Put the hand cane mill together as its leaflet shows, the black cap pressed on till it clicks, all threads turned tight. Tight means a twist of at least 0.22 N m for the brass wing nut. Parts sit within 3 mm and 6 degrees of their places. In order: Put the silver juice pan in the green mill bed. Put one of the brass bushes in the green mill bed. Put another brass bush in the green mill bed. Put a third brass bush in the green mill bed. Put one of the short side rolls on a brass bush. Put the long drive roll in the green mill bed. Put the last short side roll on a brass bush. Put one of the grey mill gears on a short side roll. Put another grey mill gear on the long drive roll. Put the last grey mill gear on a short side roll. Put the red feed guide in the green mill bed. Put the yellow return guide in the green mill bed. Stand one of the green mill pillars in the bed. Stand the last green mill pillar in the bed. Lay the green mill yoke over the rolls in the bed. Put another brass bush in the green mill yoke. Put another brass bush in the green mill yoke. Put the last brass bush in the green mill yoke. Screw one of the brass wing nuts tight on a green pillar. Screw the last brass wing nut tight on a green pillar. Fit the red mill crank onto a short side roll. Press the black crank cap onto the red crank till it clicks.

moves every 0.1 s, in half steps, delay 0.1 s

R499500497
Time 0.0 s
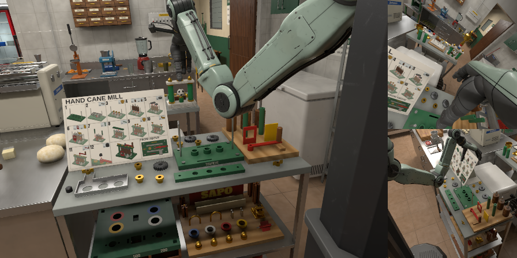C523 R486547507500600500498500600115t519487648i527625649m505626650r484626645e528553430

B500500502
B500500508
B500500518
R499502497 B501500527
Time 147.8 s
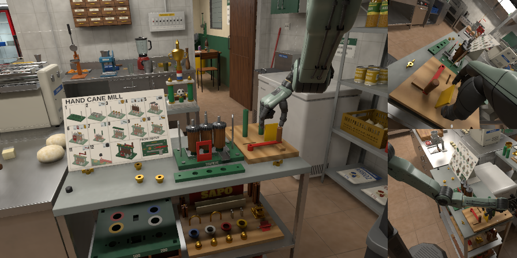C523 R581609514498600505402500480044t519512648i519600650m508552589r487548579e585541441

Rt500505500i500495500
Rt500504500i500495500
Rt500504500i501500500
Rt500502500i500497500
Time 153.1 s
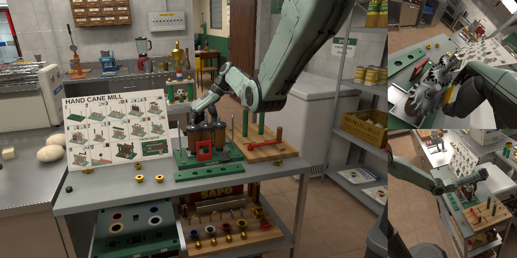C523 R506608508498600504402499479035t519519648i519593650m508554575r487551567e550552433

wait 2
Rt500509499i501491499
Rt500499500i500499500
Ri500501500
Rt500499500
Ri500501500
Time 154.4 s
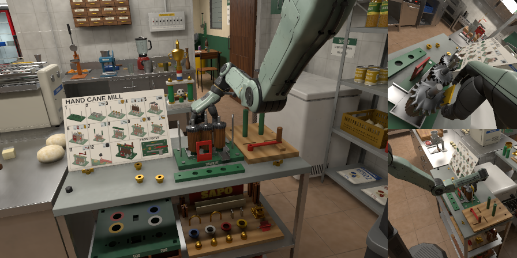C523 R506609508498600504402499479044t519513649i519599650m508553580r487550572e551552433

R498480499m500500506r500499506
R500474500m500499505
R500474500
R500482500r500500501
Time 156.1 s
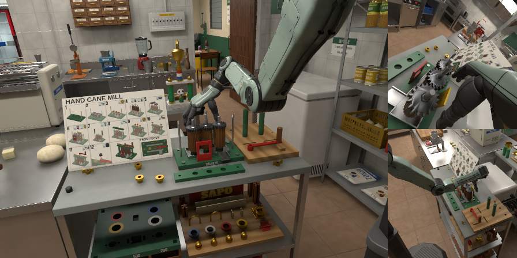C523 R506603508498600504402499479115t519487647i530625649m508622650r487548580e550552433

Rm500503500
hold
R502498501t500506502i500495501m500498500
R510492503500502500500t500510501i500492501m500495500
R521486507500508500500t500513501i500489501m500491500
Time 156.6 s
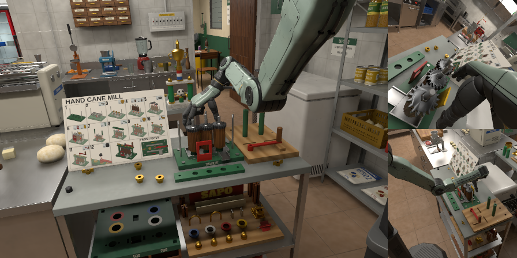C523 R507602508498600504402499479115t519489648i531622650m508625650r487548580e550552433

R542482515499516502500t500512500i500489500m500489500
R559478522500522504500t500510500i500489500m500489500
R574474528498526503500t500510500i500490500m500489500
R583472532498528503500t500510500i500490500m500489500
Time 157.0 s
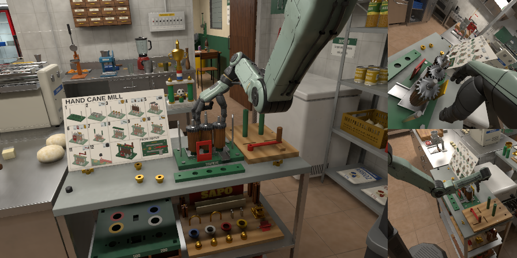C523 R517598512497600504400497493086t519504649i530608650m508612650r487548580e555552433

R587472534498530503500t500511500i500489500m500489500
R585472533499532502500t500510500i500489500m500489500
R583472532499532502500t500509500i500489500m500489500
R583472532499530502500t500509500i500489500m500489500
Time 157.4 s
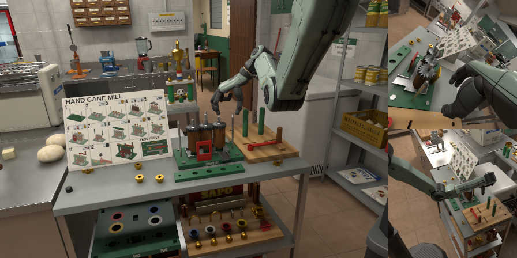C523 R536592520495600504402495517060t519517649i530595650m508598650r487548580e564552434

R579474531499528502500t500509500i500489500m500489500
R569480528497526501500t500509500i500494500m500489500
R553492521497518501500t500508500i500495500m500495500
R532502512500512500500t500503500m500495500
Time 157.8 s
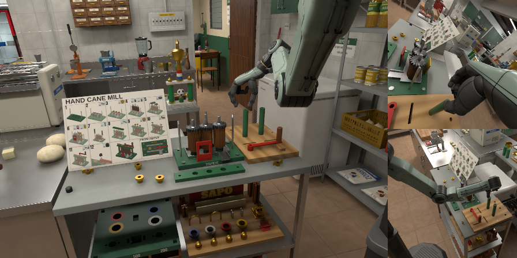C523 R553587526494600503407493537037t519527649i530583650m508584650r487548580e572550435

R513510505t500500499i500499500m500499500
R502512501t500504499i500497499m500496499r500500499
R500506500500500500500t500502500i500499500m500499500r500500501
R500502500t500503499i500498499m500498499r500500499
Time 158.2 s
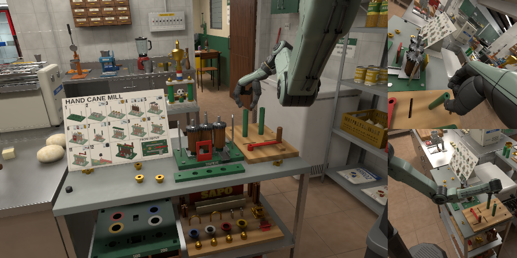C523 R555589528494600503409493540031t520531648i530580650m508581650r487548579e573549435

R500500500t501507499i500496499m500496499r500500497
Rt500500501i500501500m501500500r499500500
Rt500498501m500501501r500500501
hold
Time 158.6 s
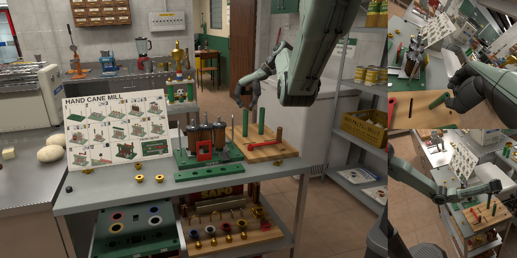C523 R556589528494600503409493540025t520534648i530579649m508579649r486548578e574549435

hold
hold
R500516500
R500532500
R498540499
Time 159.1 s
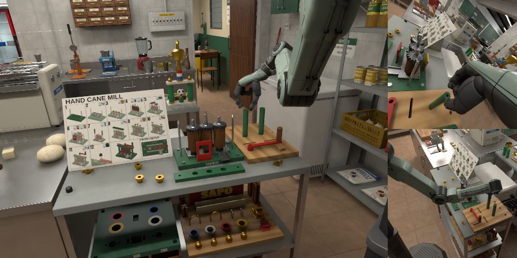C523 R556590528494600503409493540030t520531649i530581650m508581650r487548579e573549435

R498542499
R500540500
R501530498
R501516498
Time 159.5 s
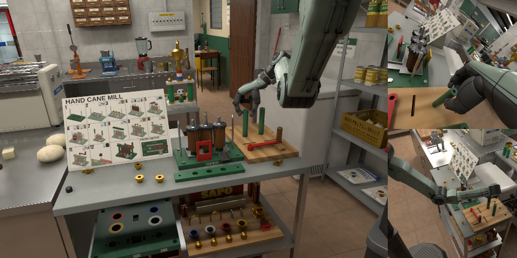C523 R555599528494600503409493540030t520531649i530581650m508581650r487548579e573550434

hold
hold
hold
Rt500504500i500497500m500496500
Rt500506500i500495500m500495500
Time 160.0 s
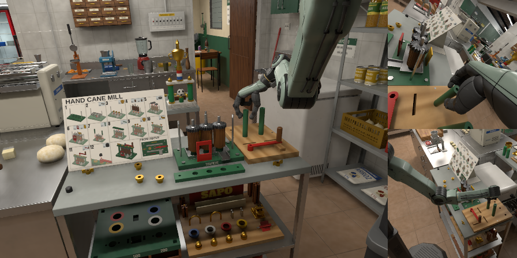C523 R556601527494600503409493540030t520531649i530581650m508580650r487548579e573551434

Rm500494500
Rt500505500i500495500m500494500
Rt500504500i500495500m500494500
Rt500499500i500495500m500494500
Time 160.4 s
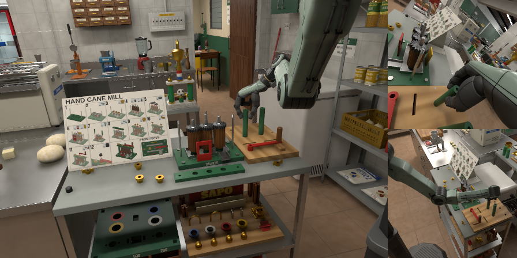C523 R556601527494600503409493540018t520537649i531575650m508574650r487548579e573551434

Rt500504499i500499500m500498499
Rt501514496i499496498m500495497r500500498
Rt502523493i499493497m500493496r500500496
Rt502524492i498490496m499490495
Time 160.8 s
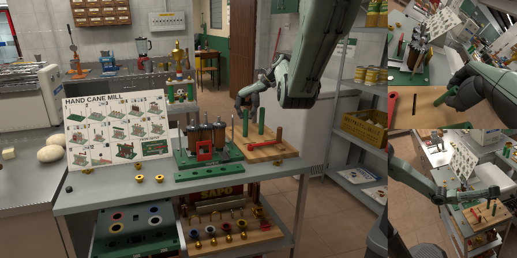C523 R556601527494600503409493540015t520539649i531574650m508572650r487549579e573551434

Ri498489496m499489495r500500496
Rt501521493r500500497
R494492499500502500500r500500497
R489482496500504500500t500515496i499492498m500492497r500501497
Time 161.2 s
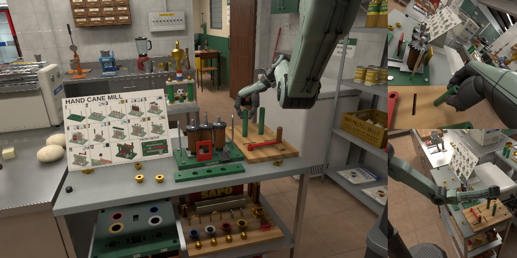C523 R555601527494600503409493540012t521540648i530573649m507571650r487549574e573551434

R472472489500510500500t499514496r500501497
R447464479500518500500r500501497
R426458469500524500500t500517494m500491496r500501497
R414452465500528500500t500519493i498490496m500490495
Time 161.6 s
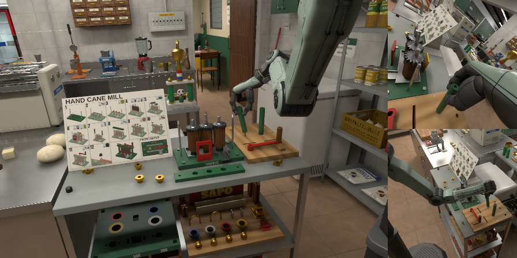C523 R547595524495600503414494550013t521540649i531573650m507572650r487550570e570555429

R411452463500530500500t500521492i498490496m500489494r500501498
R410452464500530500500m500489495r500502499
R412452465499530502500i498490497
R413454464499530502500
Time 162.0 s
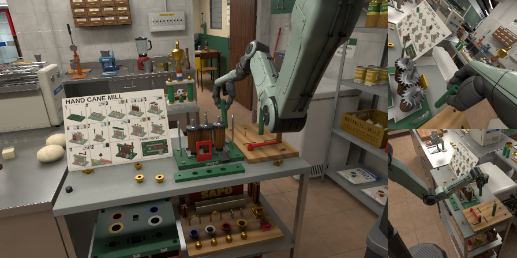C523 R527584516496600505427494568012t521541648i531572649m507571650r487552568e560562418

R411454463500530500500
R411452463500532500500
R413450459500532500500
R416452454500530500500
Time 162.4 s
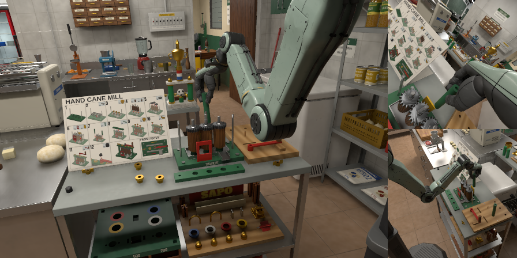C523 R508573508497600506446493584012t521541648i531572650m507571650r487552568e551564412

R419452449499530502500
R423452442499530502500
R431456440500528500500
R443462442500524500500
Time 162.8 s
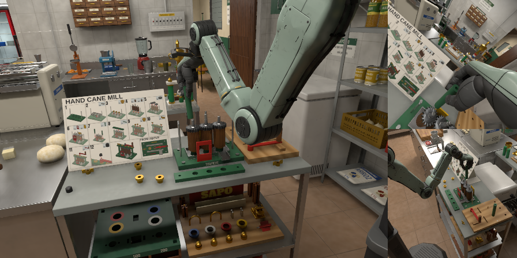C523 R490563496498600507468493594012t521541648i531572650m507571650r487552568e540564409

R459476455500518500500
R476496474500510500500
R490508490498504499500
R498512496
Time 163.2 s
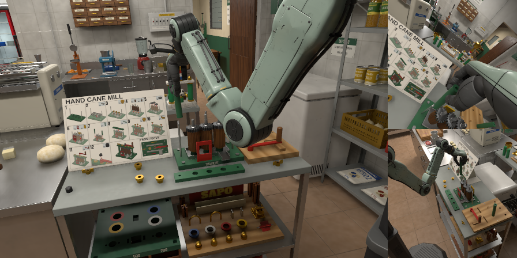C523 R482559487499600507479493598012t521541648i531572650m507571650r487552568e533563406

R498508499
R500504500t499520493
hold
hold
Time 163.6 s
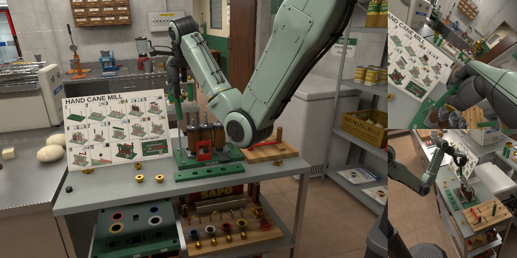C523 R482561487499600507479493598012t520541648i531572650m507571650r487552568e533564405

hold
hold
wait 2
R501498498502500504500
R501498498503500506500
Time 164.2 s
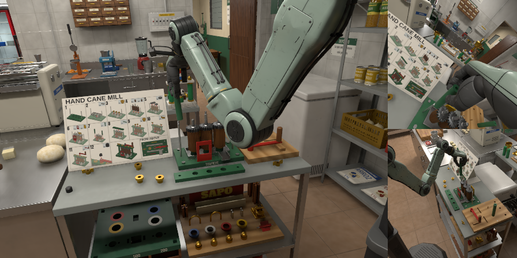C523 R482561487499600507479493598012t520541648i531572650m507571650r487552568e533564405

R504500498502500508500
R504500498504500509500
R503498499505500507500
R503498499503500506500
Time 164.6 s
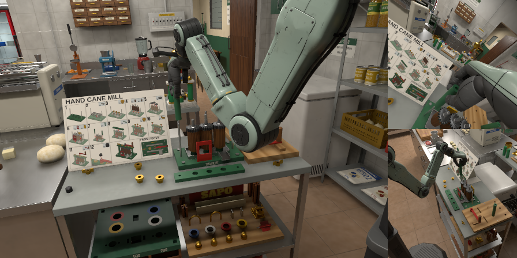C523 R482561487492599510480489597012t520541648i531572650m507571650r487552568e536565403

hold
hold
hold
hold
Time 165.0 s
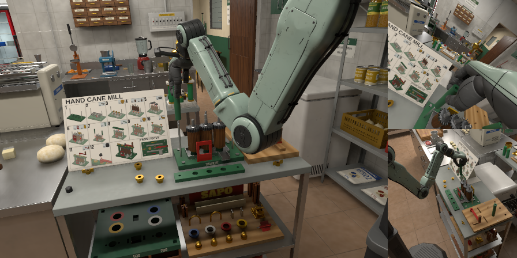C523 R482561487490599511480488597012t520541648i531572650m507571650r487552568e537566402

hold
hold
Rt498520493
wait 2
R500500500
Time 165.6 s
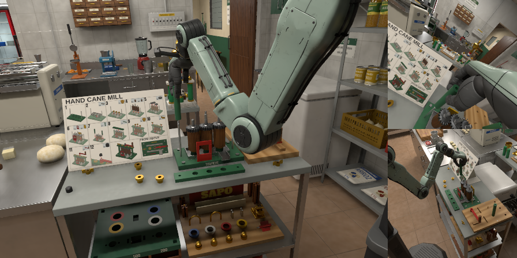C523 R482561487490599511480488597012t519541648i531572649m507572650r487552568e537566402

R498504499
R498506499
R500508500
R500508500
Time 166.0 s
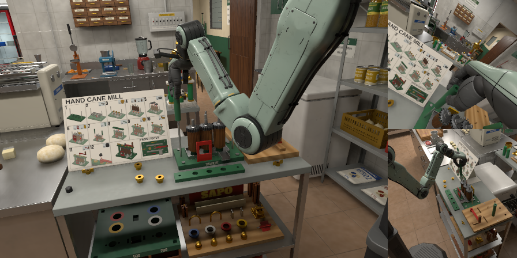C523 R482562487490599510480488597012t519541648i531572649m507572650r487552568e537566401

R501508498
R501508498
R500510500
R500510500
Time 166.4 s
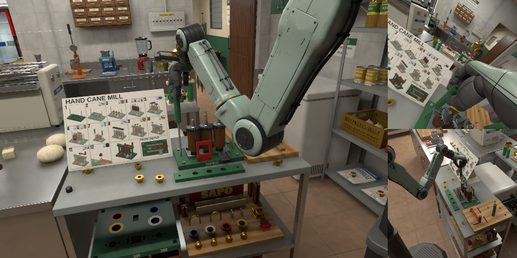C523 R482564487490599511480488597012t519541648i531572649m507572650r487552568e538567400

R500508500
R500508500
R501510498
R501510498
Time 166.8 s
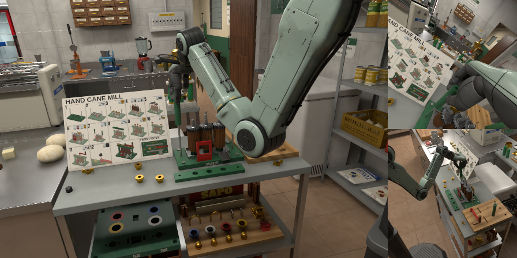C523 R482567487490599511480488597012t519541648i531572649m507572650r487552568e539567399

R500508500
R500504500
hold
hold
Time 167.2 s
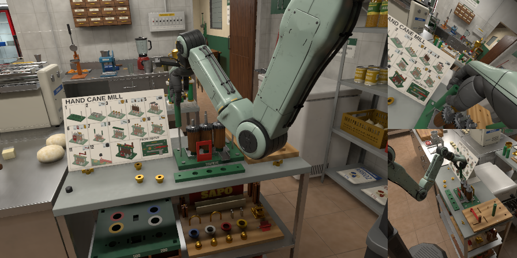C523 R482568487490599510480488597012t519541648i531572649m507572650r487552568e540568398

R500512500
R500528500
R501542498
R500550500
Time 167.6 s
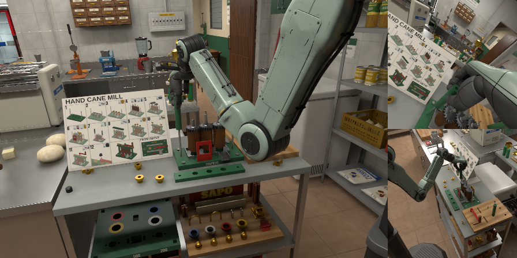C523 R482573487490599510480488597012t519541648i531572649m507572650r487552568e541568397

R500554500
R500556500
R499556497
R501558498
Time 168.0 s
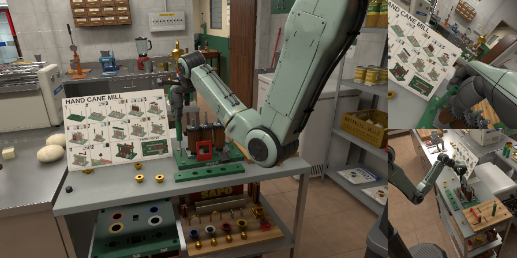C523 R482585487490599510480488597012t519541648i531572649m507572650r487552568e545570392

R500556500
R500554500t500520493
R500546500
R501536498
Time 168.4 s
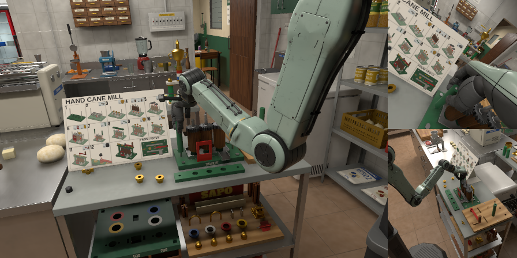C523 R482598487490599510480488597012t519540648i531572649m507572650r487552568e548571388

R501524498
R500512500
R500504500
hold
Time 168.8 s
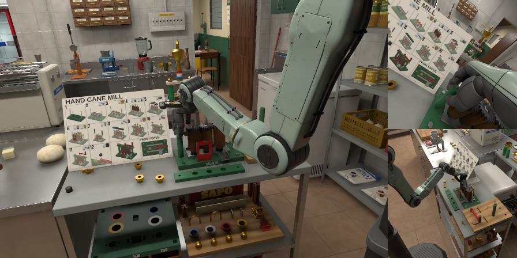C523 R482602487490599511480488597012t519541648i531572649m507572650r487552568e549572386

hold
R500502500t500510497i499495498m500494497
Rt500499500i500499500m500499500
Ri500501500m500501500
hold
Rt500500499i500501500m500501500
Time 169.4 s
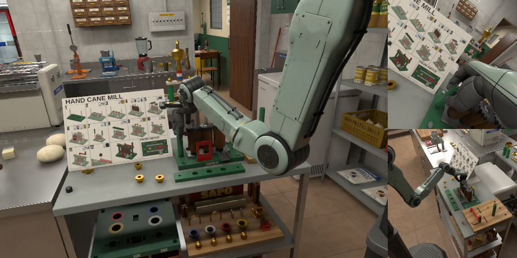C523 R482602487490599511480488597015t519538648i531573650m507573650r487552568e549572386

Rt500499500i500501500m500501500
Rt500495500i500505500m500505500r500500501
Rt500492501i499508500m500509500r500498505
Rt500494500i499508500m501508499r500499506
Rt500497500i500503500m501503500r500499506
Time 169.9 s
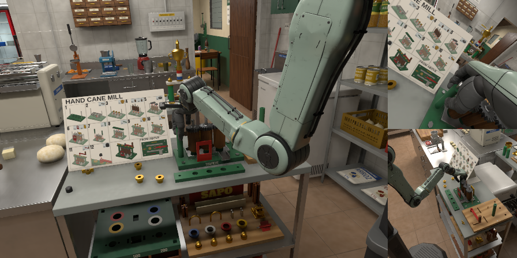C523 R482603487490599511480488597028t519533649i531580650m507580650r487551571e549572386

Rr500499506
Rr500498505
R500492500i500499500r500498504
R500476500
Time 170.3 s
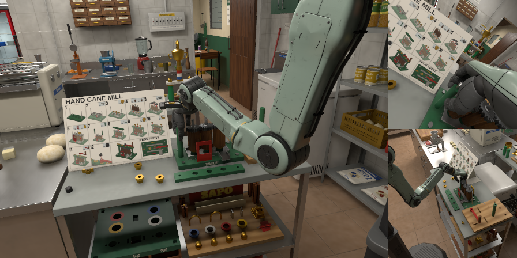C523 R482602487490599511480488597031t519531648i531581650m508581650r487549578e549572386

R500456500
R500434500r500500501
R500416500
R500404500
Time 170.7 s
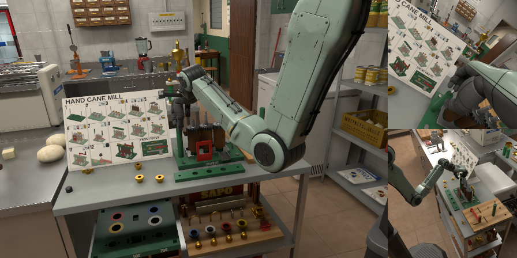C523 R482591487490599511480487597030t519531648i531581650m508581650r487548579e547571388

R510406506498502499500
R532420516
R556450527498504496500
R579486539498506496500
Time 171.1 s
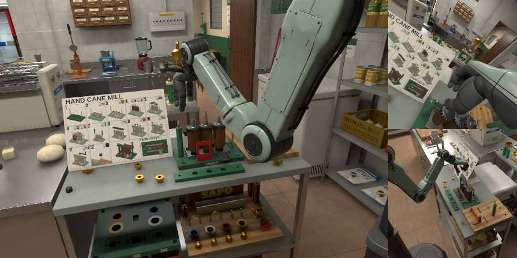C523 R487572489491599511481488597030t519531648i531581650m508581650r487548580e543569396

R591508546498506499500
R595514548499506497500
R594516545499506497500
R591516543499506497500
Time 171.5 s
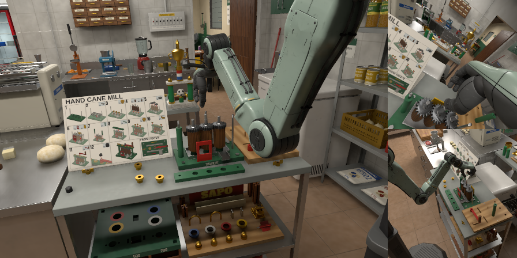C523 R507573499493599509485490598030t519531648i531581650m508581650r487549580e548569400

R591516543499506497500
R591516546499508497500
R594516545498508496500
R592514544500506496500
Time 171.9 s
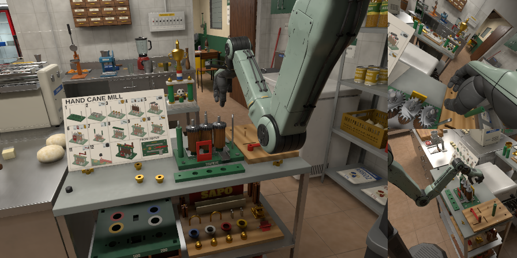C523 R528577509495600508490492599030t519531648i531581650m508581650r487549580e553568403

R591516546500506496500
R592516544499508497500
R592514544499508497500
R592516544500506496500
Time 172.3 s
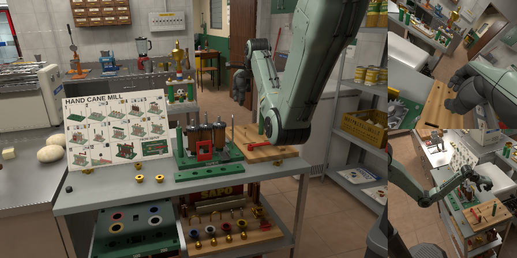C523 R549581519497600507495493600030t519531648i531581650m508581650r487549580e559566408

R590516545500506496500
R587516541499506497500
R572516535501506498500
R552518525
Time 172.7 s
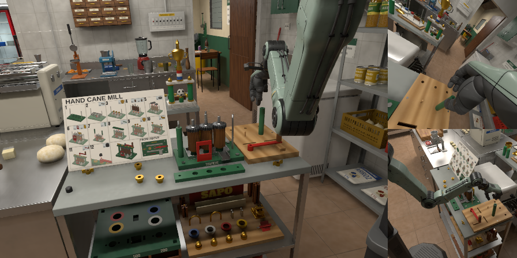C523 R569584529499600506499494600030t519531648i531581650m508581650r487549580e565563416

R529520514501502498500
R510518506
R500512500
hold
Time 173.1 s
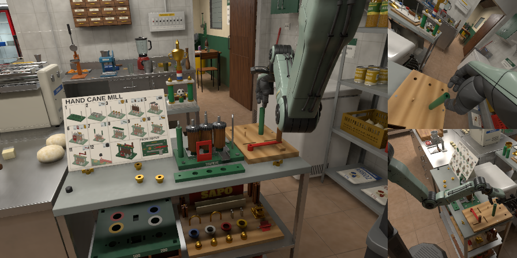C523 R575589532500600506500494600030t519531648i531581650m508581650r487549580e568562418

R498500499
hold
hold
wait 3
R500516500
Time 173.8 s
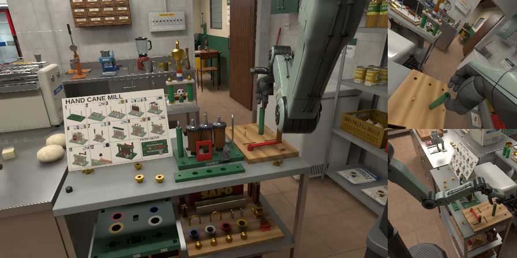C523 R575589531500600507500493600030t519531648i531581650m508581650r487549580e568562417

R500532500
R499542497
R499542497501500498500
R498538499
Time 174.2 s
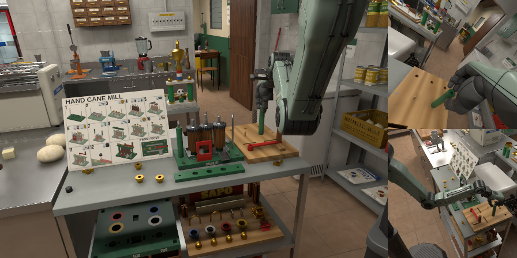C523 R575596531500600506500494600030t519531648i531581650m508581650r487549580e568563416

R500530500
R500516500
R500504500
hold
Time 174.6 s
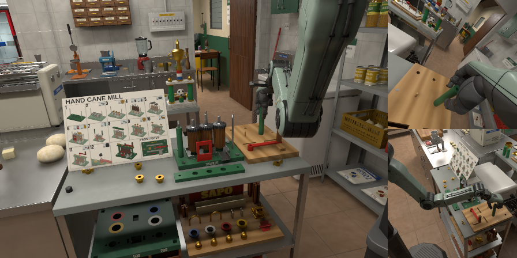C523 R575601531501600507500493600030t519531648i531581650m508581650r487549580e567564414

hold
Rt500503500i500497500m500496500
Rt500504500i500496500m500494500
Rt500504500i500496500
Rt500504500i500496500m500494499
Rt500503500i500496500m500494499
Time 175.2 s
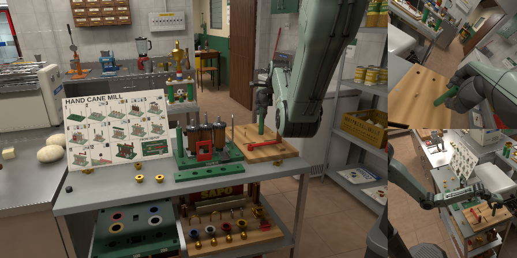C523 R575601531501600507500493600023t519535648i531577650m508576650r487549580e567564414

Rt500503500i500496500m500495500
Rt500499500i500495500m500501500
Ri500495500m500501500
Ri500495500
